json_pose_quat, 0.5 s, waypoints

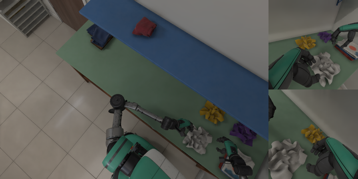R 490 -284 149, -6 12 -99, 94 35 -1, 35, tips 15 22 124, 21 72 125, 4 72 125, -12 72 122, -28 74 109. L 433 -82 161, -20 -64 -74, -97 25 5, 35, tips 15 -22 124, 21 -72 125, 4 -72 125, -12 -72 122, -28 -74 109. Base. Camera 218 193 1219, 21 17 -96, 60 -80 0
{"right": {"position": [0.490, -0.284, 0.149], "rotation": [0.058, -0.571, -0.818, -0.035], "gripper": 0.035, "thumb": [0.015, 0.022, 0.124], "index": [0.021, 0.072, 0.125], "middle": [0.004, 0.072, 0.125], "ring": [-0.012, 0.072, 0.122], "little": [-0.028, 0.074, 0.109]}, "left": {"position": [0.433, -0.082, 0.161], "rotation": [0.299, 0.578, -0.732, 0.202], "gripper": 0.035, "thumb": [0.015, -0.022, 0.124], "index": [0.021, -0.072, 0.125], "middle": [0.004, -0.072, 0.125], "ring": [-0.012, -0.072, 0.122], "little": [-0.028, -0.074, 0.109]}, "base": [0.000, 0.000, 0.000]}

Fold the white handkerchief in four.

{"right": {"position": [0.489, -0.284, 0.149], "thumb": [0.015, 0.021, 0.124], "index": [0.021, 0.071, 0.125], "middle": [0.004, 0.071, 0.125], "ring": [-0.013, 0.072, 0.122], "little": [-0.028, 0.075, 0.109]}, "left": {"position": [0.392, -0.127, 0.115], "rotation": [0.156, 0.556, -0.810, 0.101]}}
